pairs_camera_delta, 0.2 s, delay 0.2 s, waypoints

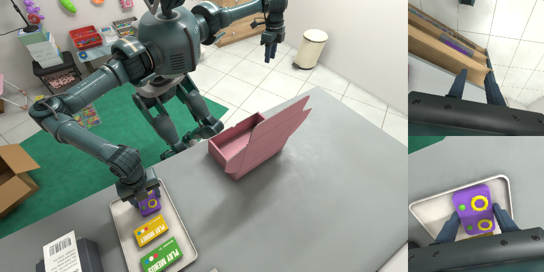R -185 203 657, 5 66 75, 90 -36 25, 64. L 294 -349 903, 11 67 73, 67 -59 45, 35. Base. Camera 661, -2 -61 -79

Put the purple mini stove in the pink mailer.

R: position x=+42 y=-48 z=-22 rotation rx=-0.1 ry=+0.1 rz=-0.2 grip=-10 | L: position x=+0 y=+0 z=+0 rotation rx=+0.0 ry=+0.1 rz=+0.0 | base forward=+0 left=+0 turn_left=+0.0
